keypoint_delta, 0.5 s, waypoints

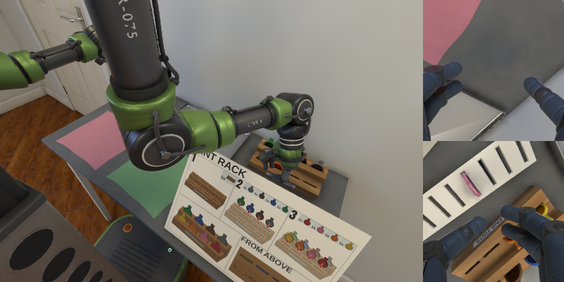R 229 539 399, -6 98 21, -32 -22 92, 16, tips 0 -17 145, 12 16 146, -12 16 147. L -312 492 779, 7 99 16, -3 -16 99, 69, tips 0 44 146, 12 -43 147, -12 -43 147. Base. Camera 661, 5 72 69, 100 -7 0

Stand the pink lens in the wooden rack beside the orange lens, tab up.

R473524476505502494536501506t500500500i500500500 L500500500500499505500501496t500500500i500500500m500500500 B500500500
